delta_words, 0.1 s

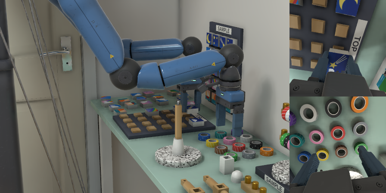R 254 491 1424, 0 100 0, 32 0 -95, 94. L 161 507 1692, 0 100 0, 96 0 29, 41. Base. Camera 568, 0 26 96, 100 1 0

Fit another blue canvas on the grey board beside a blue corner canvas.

R right 0 L left 1 down 14 away 1 tipaway 0 close 10 B500500500
